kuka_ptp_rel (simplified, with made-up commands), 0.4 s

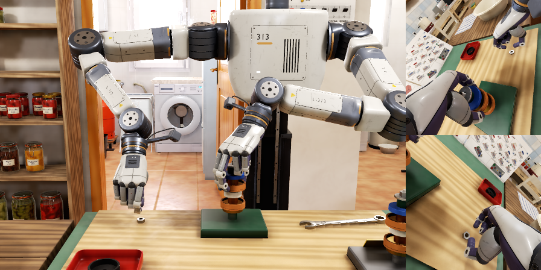R joints 76 82 -118 120 19 -35 76, 427 -358 40, 0 0 -100, 100 8 0, 13, tips 17 27 106, 18 65 107, 6 43 74, -10 40 66, -21 39 59. L joints 57 10 -81 106 31 -77 50, 440 -133 123, 0 0 -100, -76 66 0, 51, tips 15 -13 124, 24 -79 126, 6 -79 126, -10 -43 56, -22 -42 51. Torso joints 728. Base. Camera 1378 -158 423, -98 -5 -20, -5 100 0

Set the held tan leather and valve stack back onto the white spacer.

R: PTP_REL {A1 -0.04, A2 -0.10, A3 0.07, A4 -0.10, A5 0.14, A6 -0.01, A7 -0.08}
R: GRIP(13.3)
R: SET_index({index_x 0.4, index_y 1.1, index_z 0.1})
R: SET_little({little_x 0.3, little_y 1.2, little_z 0.1})
L: PTP_REL {A1 -0.22, A2 0.03, A3 -0.13, A4 -0.28, A5 -0.19, A6 0.35, A7 -0.08}
L: GRIP(36.5)
L: SET_thumb({thumb_x 1.0, thumb_y -0.8, thumb_z -0.2})
